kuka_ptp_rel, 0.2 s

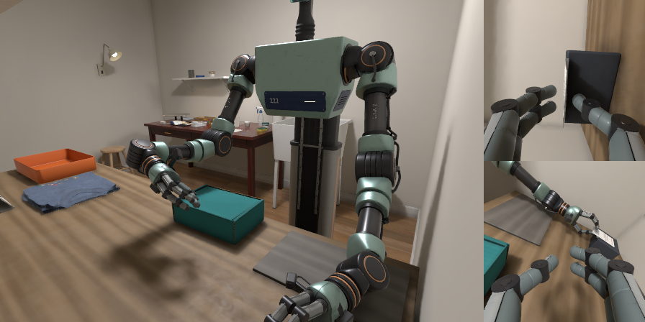R joints 30 2 71 71 -91 -21, 591 -38 952, 7 93 -36, 86 13 49, 14, tips 0 -16 145, 12 15 147, -12 15 147. L joints 23 11 49 136 -28 -129, 742 281 875, 97 -26 0, 0 0 -100, 20, tips 0 19 146, 12 -18 146, -12 -18 147. Torso joints 723. Base. Camera 975 410 1230, -76 -58 -29, -60 80 -2

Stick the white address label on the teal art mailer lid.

R: PTP_REL {A1 0.05, A2 0.00, A3 -0.12, A4 0.00, A5 0.01, A6 -0.05}
R: GRIP(14.4)
L: PTP_REL {A1 0.08, A2 -0.01, A3 -0.14, A4 0.03, A5 -0.04, A6 -0.06}
L: GRIP(18.9)
L: SET_thumb({thumb_x 0.0, thumb_y -2.8, thumb_z -0.1})
L: SET_index({index_x 0.0, index_y 1.7, index_z -0.6})
L: SET_middle({middle_x 0.0, middle_y 2.4, middle_z -0.5})
